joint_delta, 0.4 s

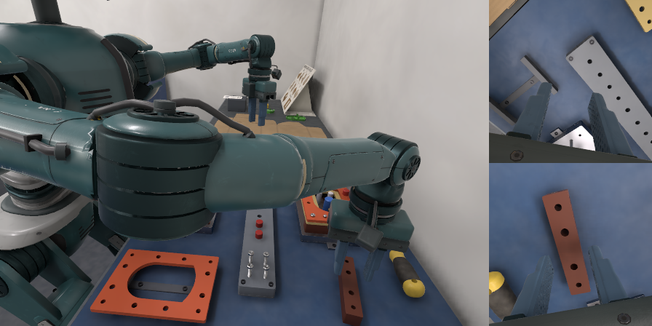R joints 90 22 -100 60 -85 81 -42, 594 -166 855, 0 -1 -100, -98 18 0, 38. L joints 100 64 -89 113 -82 98 -93, 408 287 977, 0 0 -100, 61 -79 0, 40. Torso joints 338. Base. Camera 416 -498 1202, -5 90 -43, 100 7 4

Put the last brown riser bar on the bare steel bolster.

R467491493479487469490500 B500500500
